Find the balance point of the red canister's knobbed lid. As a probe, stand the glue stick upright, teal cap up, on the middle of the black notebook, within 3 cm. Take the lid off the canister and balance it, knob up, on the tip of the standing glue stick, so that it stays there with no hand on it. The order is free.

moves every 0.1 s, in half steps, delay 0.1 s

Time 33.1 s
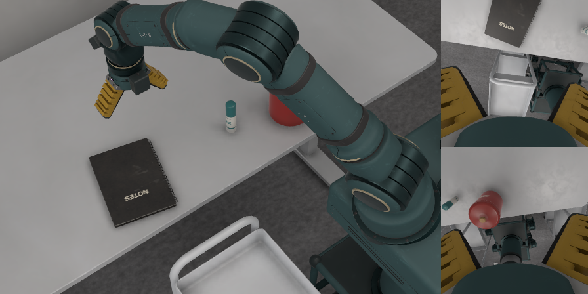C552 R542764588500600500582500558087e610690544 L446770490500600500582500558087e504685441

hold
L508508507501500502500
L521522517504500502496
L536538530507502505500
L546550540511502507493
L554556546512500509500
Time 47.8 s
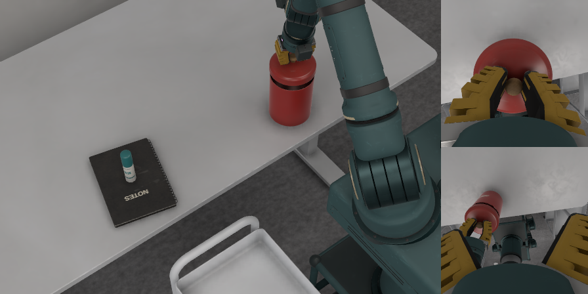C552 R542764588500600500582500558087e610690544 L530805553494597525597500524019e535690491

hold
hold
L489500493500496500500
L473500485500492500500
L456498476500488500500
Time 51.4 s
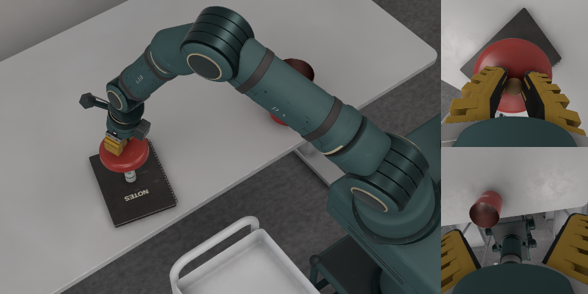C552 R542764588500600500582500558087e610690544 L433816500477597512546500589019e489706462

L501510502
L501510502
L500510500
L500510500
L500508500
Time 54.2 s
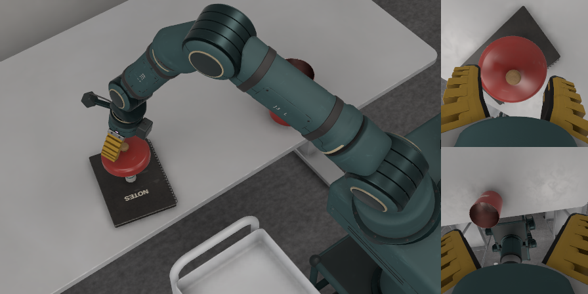C552 R542764588500600500582500558087e610690544 L435813500477597512546500589067e491702461

L573436463500498500508
L574448462
L561462468
L538478480499500498500
L513492495
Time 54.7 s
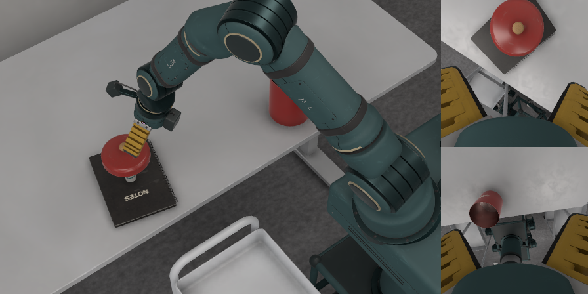C552 R542764588500600500582500558087e610690544 L451796491476596513546500589087e506685451

hold
hold
hold
hold
hold
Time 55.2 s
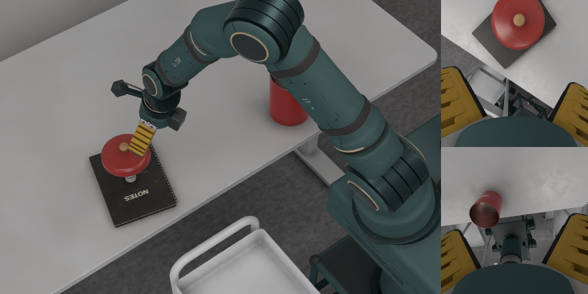C552 R542764588500600500582500558087e610690544 L453795490477597512546500589087e507684450

hold
hold
hold
hold
hold
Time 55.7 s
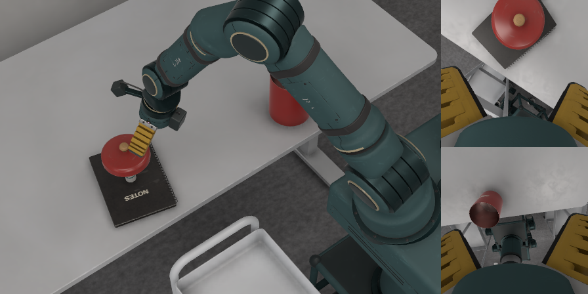C552 R542764588500600500582500558087e610690544 L453795490477597512546500589087e507684450

hold
hold
hold
hold
hold
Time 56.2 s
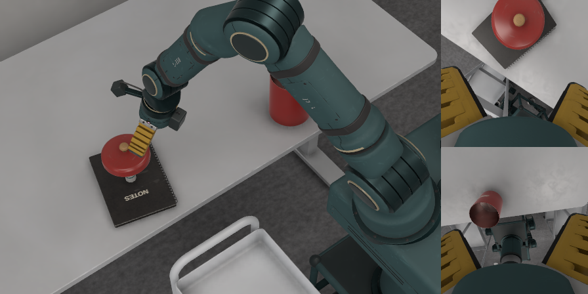C552 R542764588500600500582500558087e610690544 L453795490477597512546500589087e507684450

done
